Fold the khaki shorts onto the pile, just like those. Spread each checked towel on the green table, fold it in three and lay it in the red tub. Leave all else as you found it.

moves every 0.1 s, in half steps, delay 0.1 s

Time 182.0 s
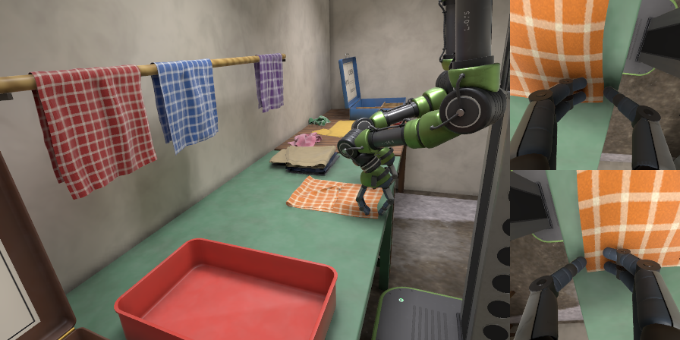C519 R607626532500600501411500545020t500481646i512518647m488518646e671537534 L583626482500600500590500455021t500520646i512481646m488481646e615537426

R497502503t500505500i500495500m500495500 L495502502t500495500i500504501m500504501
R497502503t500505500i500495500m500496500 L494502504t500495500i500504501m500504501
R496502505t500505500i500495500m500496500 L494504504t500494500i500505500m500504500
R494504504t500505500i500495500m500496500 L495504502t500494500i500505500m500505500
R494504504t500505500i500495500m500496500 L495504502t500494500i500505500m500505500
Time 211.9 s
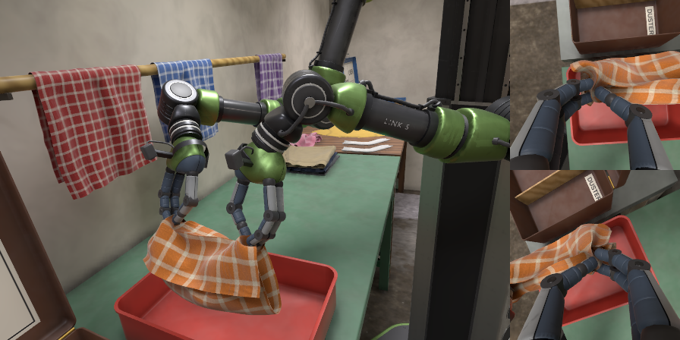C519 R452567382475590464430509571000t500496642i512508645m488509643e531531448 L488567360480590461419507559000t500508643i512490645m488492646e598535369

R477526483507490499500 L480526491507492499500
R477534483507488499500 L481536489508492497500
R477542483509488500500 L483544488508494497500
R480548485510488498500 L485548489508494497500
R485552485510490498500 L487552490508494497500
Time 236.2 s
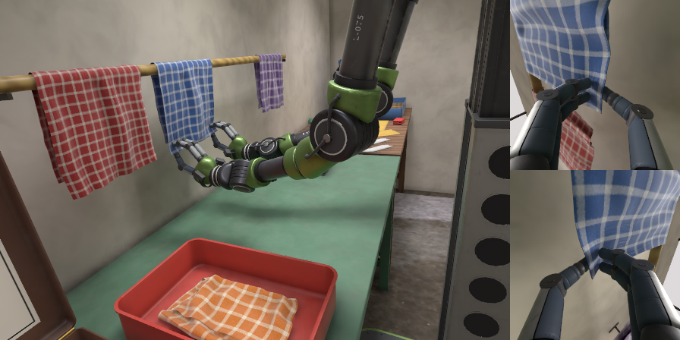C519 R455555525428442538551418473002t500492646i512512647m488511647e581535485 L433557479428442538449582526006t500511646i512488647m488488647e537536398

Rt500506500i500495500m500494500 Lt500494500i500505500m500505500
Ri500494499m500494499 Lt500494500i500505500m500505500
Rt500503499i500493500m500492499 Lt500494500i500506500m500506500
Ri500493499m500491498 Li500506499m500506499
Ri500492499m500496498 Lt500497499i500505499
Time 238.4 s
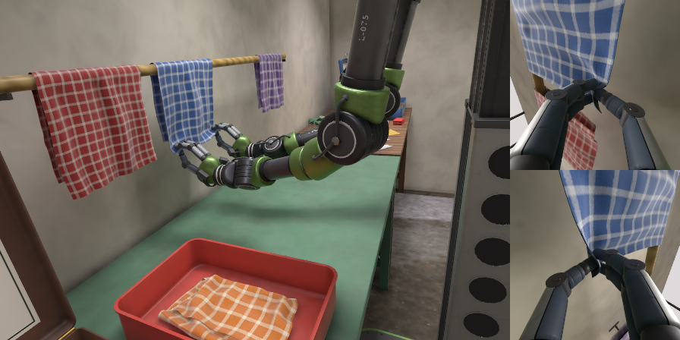C519 R459555523426445538549417475000t500497646i512505647m488505648e587537484 L437557477426445538451583525000t500504646i512496647m488495647e541537393

R538498479496500494500 L534496482496500494500
R540498478496500494500 L535496480496500494500
R543498477497500492500 L540496478496500494500
R545498476497500492500 L542496479496500494500
R546498475497500492500 L543496477497500492500
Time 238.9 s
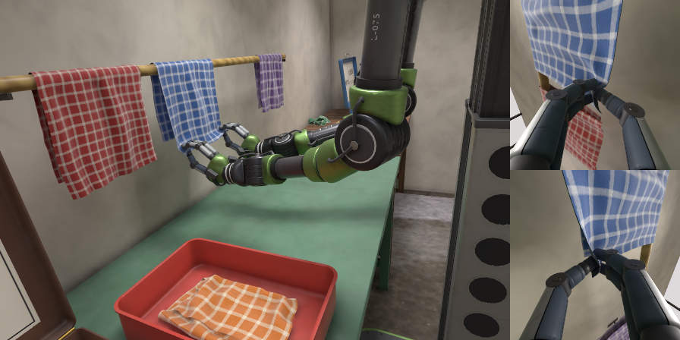C519 R467555519423450540545414477000t500497646i512505647m488505648e598538482 L444557473423450540455586523000t500504646i512496647m488495647e548538386

R548500475497500492500 L544496476497500492500
R549500474495500491500 L546496475495500491500
R551500474495500491500 L548496475495502491500
R553500475495500491500 L549496474495500491500
R553500473495500491500 L549496474495500491500
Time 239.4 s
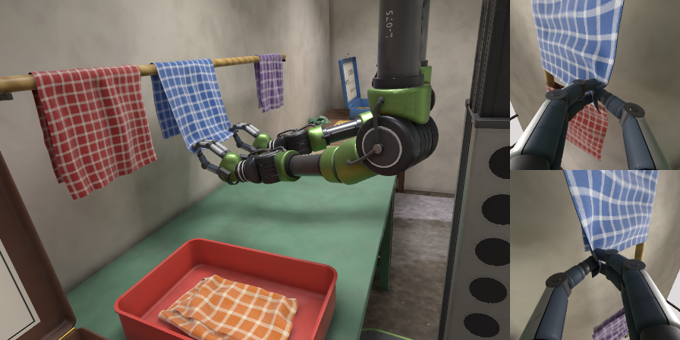C519 R476556514420456541539410479000t500497645i512505647m488505648e609538480 L453556468421456541461590520000t500503646i512496647m488495647e555538378

R554502472495500491500 L551498474495500491500
R554502472495500491500 L552498473495500491500
R554502472495500491500 L554498472496500489500
R556502472494500489500 L554498472494500489500
R557504470494500489500 L555500470494500489500
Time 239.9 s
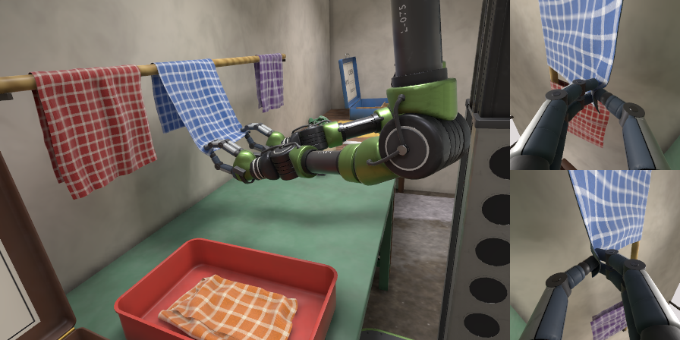C519 R486556509418463543533407483000t500497645i512505647m488505648e621536481 L463556463418463543467593517000t500503646i512496647m488495647e561536368

R559506471493500486500 L555502470493500486500
R559508469493500486500 L557506470493500486500
R559510471491500485500 L557508470491500485500
R558512469491500485500t500530479 L558512469491500485500
R557514470491500485500 L558516469491500485500
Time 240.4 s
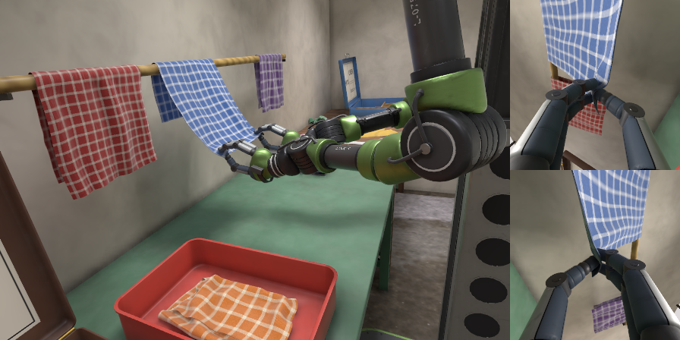C519 R498559503415473545524404488000t500497645i512505647m488505648e632533484 L473558457414473544476596512000t500503645i512496647m488495647e564533357

R557516470491500485500 L558518469491500485500
R557518470493500486500 L557520470491500485500
R556518472493500486500 L555520470491502485500
R554520472492500483500 L554522472494500484500
R553522473492500483500 L552522471492500483500
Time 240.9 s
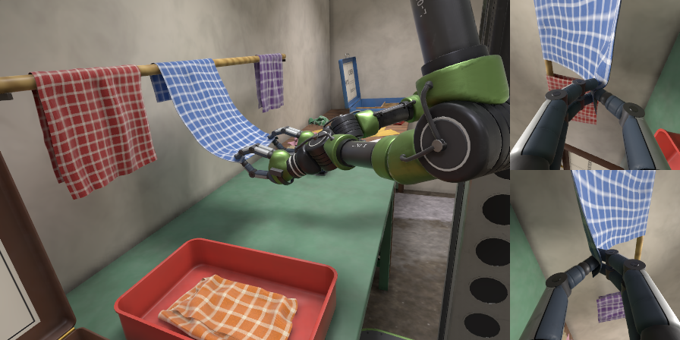C519 R509562498412485546513401493000t500498645i512505647m488505648e641530490 L485562451412485546487599507000t500503645i512496647m488495647e563529347

R551522474492498483500 L552522473492500483500
R551524474492498483500 L549522474490500483500
R548524475490500483500 L549524474490500483500
R548526475490500483500 L548526475490500483500
R545528476490500483500 L545530476490500483500
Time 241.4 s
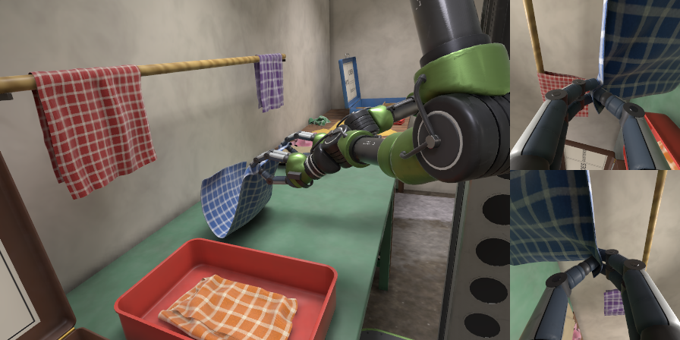C519 R519567493411498546502400499000t500498645i512505647m488506648e645526498 L494567446411498546499600501000t500503645i512496647m488495647e557526339

R545530478491500481500 L543530477491500481500
R542530479491500481500 L540532478491500481500
R539530480491500481500 L538532479491500481500
R537532481490500483500 L535532480490500483500
R531534483490500483500 L534532482490500483500
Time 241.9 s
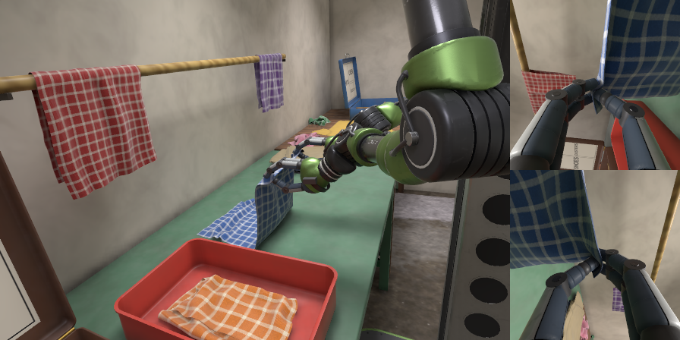C519 R527574488412512545489401505000t500498645i512506647m488506648e645524506 L502574442412512546511599495000t500503645i512496647m488495647e551524335

R531534485490500483500 L531532483490500483500
R528534486490500483500 L529534484490500483500
R525532487490500483500 L525534487490500483500
R523532488490500483500 L524532486490500483500
R523532488492500483500 L521532487492500483500
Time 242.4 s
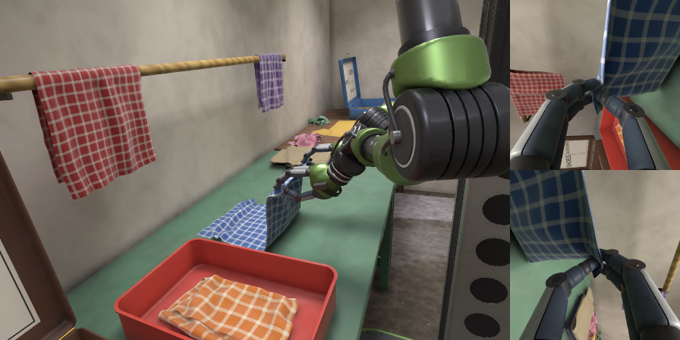C519 R532581486414525544477403512000t500498645i512506647m488506648e644524509 L508581439414526544523597488000t500503645i512496647m488495647e547524334

R520532489493500486500 L518530488491500485500
R519530491493500486500 L517530490493500486500
R517528492492500488500 L517528492492502488500
R514526493494500489500 L514526493494502489500
L509518495
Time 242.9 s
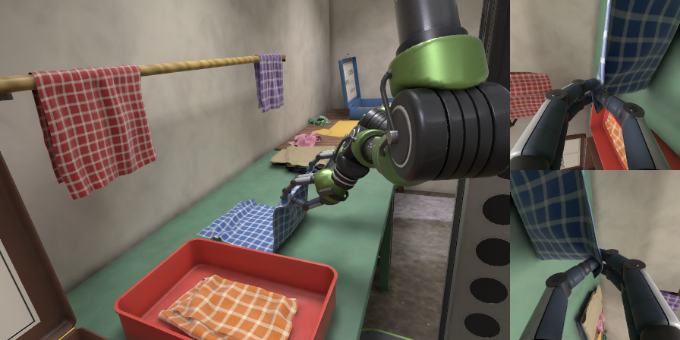C519 R536587484417535543469406516000t500498645i512506647m488506648e644524510 L512587437417536543531593483000t500503645i512496647m488495647e547524334

R505510498498500495500
hold
hold
hold
hold
hold
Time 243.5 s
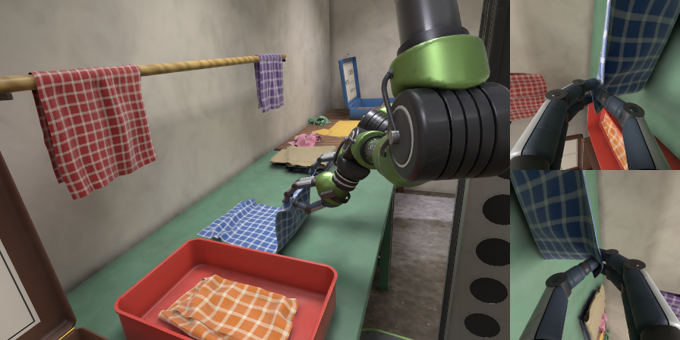C519 R537588484418538542467407517000t500498645i512506647m488506648e644524509 L512588437418537543533593483000t500503645i512496647m488495647e547524334

hold
L498502499
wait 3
R508504497499500497500 L506504496497498497500
R514510493496500494500 L515510491496498494500
R520518489495500491500 L523516488496500489500
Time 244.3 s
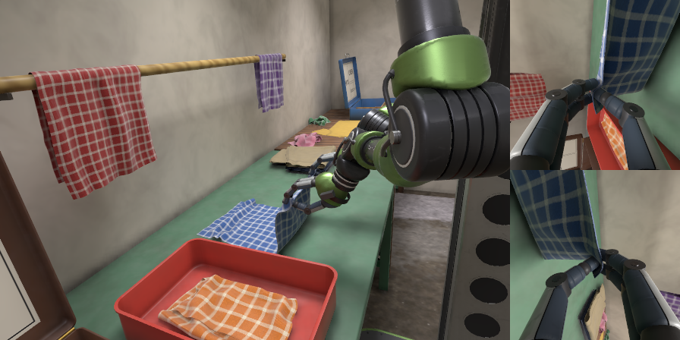C519 R537589483418539542465408518000t500498645i512506647m488506648e644524510 L513589436418539543534592482000t500503645i512496647m488495647e547524334

R525522487494500489500 L526522485494500489500
R529526484493500486500 L529526484493500486500
R532528481493500486500 L531528483491500485500
R535530480492500483500 L534530482492500483500
R537532481492500483500 L538532479490500483500
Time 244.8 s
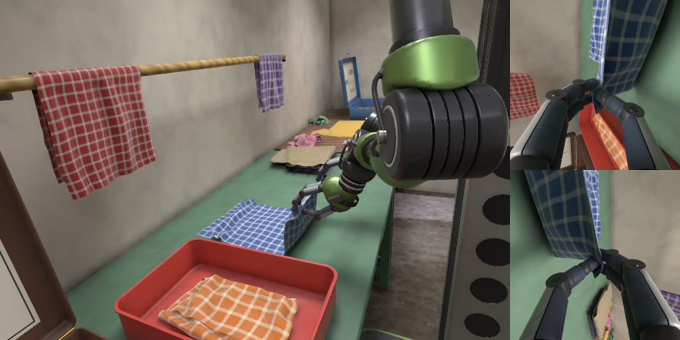C519 R543594480422547540458412522000t500498645i512506647m488506648e641523513 L518594433422548541542588478000t500502645i512496647m488495647e543523334

R539534480490502483500 L540534478490500483500
R539536480488502482500 L540536478489500480500
R540536478489500480500 L540536478489500480500
R540538478489500480500 L540538478489500480500
R543540477489500480500 L543538477489500480500
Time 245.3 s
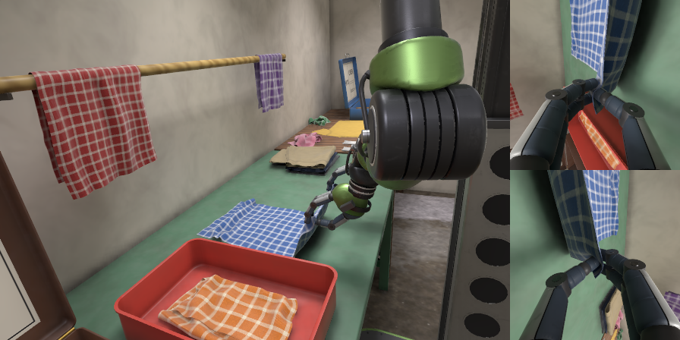C519 R551602476429560537447420528000t500498645i512506647m488506648e639523516 L526601429429560537553580472000t500502645i512496647m488495647e539523335

R543540477489500480500 L543540477489500480500
R543542477489500480500 L543542477489500480500
R540542478491500481500 L541542477489500480500
R540542478491500481500 L540542478491500481500
R539540480490500483500 L538540478491500481500
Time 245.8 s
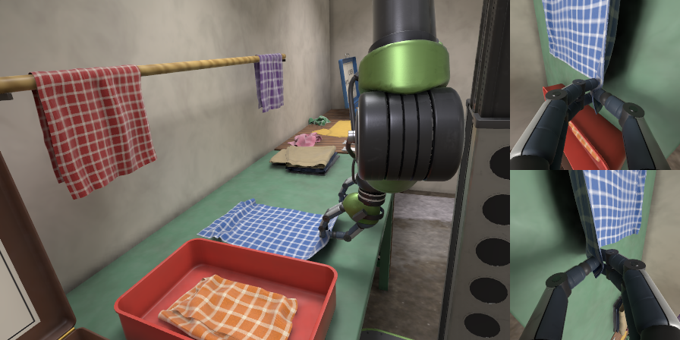C519 R559610471437571533437429533000t500499644i512506647m488506648e636524518 L535610425437571532563570467000t500502645i512496647m488495647e536524337

R539538480490500483500 L538540479490500483500
R539536480490500483500 L538536479490500483500
R537534481492500483500 L538534479492500483500
R537532481491500485500 L537530481493500486500
R534528482492500488500 L535528480493500486500
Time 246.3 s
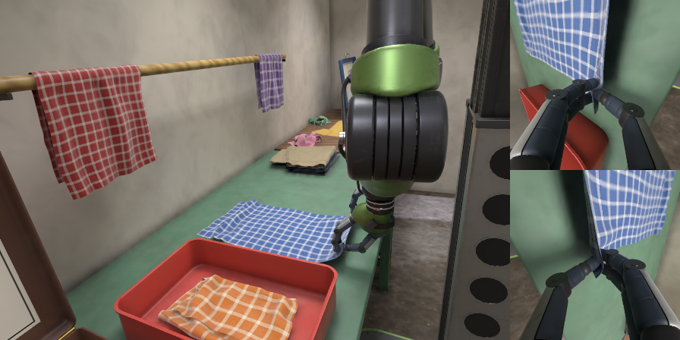C519 R567618468446579529430439537000t500499644i512506647m488506648e633525519 L542617421446579528570561464000t500502645i512496647m488495647e533525339

R533524484494500489500 L532524481494500489500
R529520484496500489500 L529522484494500489500
R525518487495500491500 L525518487495500491500
R519512491496500494500 L517512490
hold
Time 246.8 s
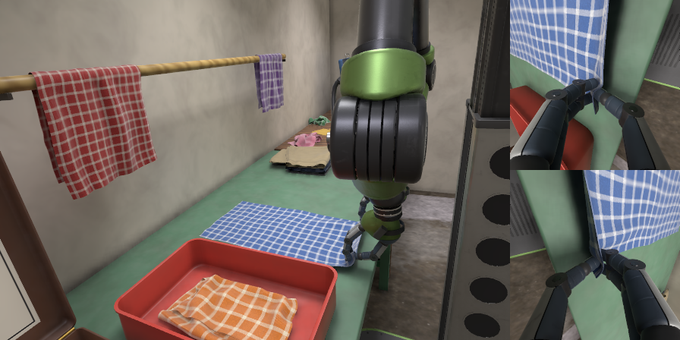C519 R572622465451583526426445539000t500499644i512506647m488506648e629525520 L548622418451584525574555462000t500502645i512496647m488495647e531525341

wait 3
Rt500528481i500475485m500473484 L501500498t500471480i500524486m500525486
Rt500518488i500484490m500483489 Lt500482488i500515491m500515491
Rt500496498i500502497m500501496 Lt500503497i500497497m500497497
Rt500480501i500514499m500514499 Lt500519501i500484500m500485500
R500500500t500477502i500516500m500516500 Lt500522502i500482501m500482501
